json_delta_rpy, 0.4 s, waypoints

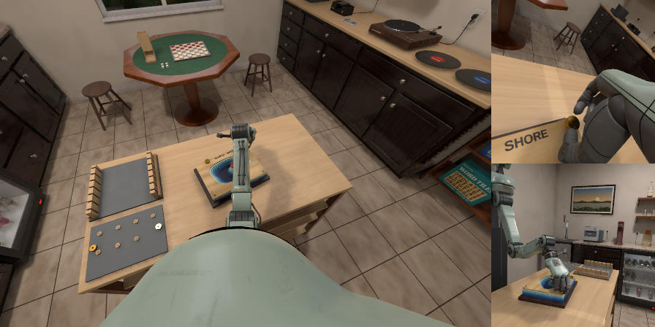R 752 -97 67, 6 2 -100, 91 -40 4, 16, tips 22 32 128, 23 81 130, 8 53 89, -13 48 79. Base. Camera 103 -11 796, 59 -9 -80, -15 -99 0

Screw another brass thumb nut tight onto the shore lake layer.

{"arm": {"position": {"x": 1.3, "y": -1.0, "z": 0.1}, "rotation": {"roll": -4.7, "pitch": 2.0, "yaw": 30.6}, "thumb": {"thumb_x": 0.1, "thumb_y": -0.1, "thumb_z": 0.1}, "index": {"index_x": -0.5, "index_y": 0.0, "index_z": 0.0}, "middle": {"middle_x": 0.0, "middle_y": -0.1, "middle_z": -0.2}, "ring": {"ring_x": 0.0, "ring_y": 0.0, "ring_z": -0.3}}}
